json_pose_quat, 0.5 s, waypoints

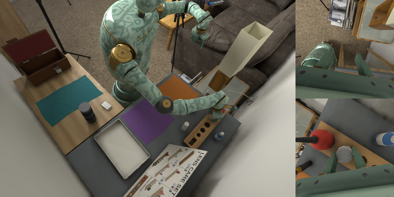R 674 -179 67, 28 10 -95, 34 -94 0, 40. L 422 281 178, 5 9 -99, 89 -45 0, 60. Base. Camera 394 -741 935, -15 51 -85, 93 37 6
{"right": {"position": [0.674, -0.179, 0.067], "rotation": [0.026, -0.973, -0.172, -0.148], "gripper": 0.040}, "left": {"position": [0.422, 0.281, 0.178], "rotation": [0.025, -0.852, -0.522, -0.046], "gripper": 0.060}, "base": [0.000, 0.000, 0.000]}

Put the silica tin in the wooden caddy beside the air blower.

{"right": {"position": [0.674, -0.178, 0.052], "gripper": 0.055}}
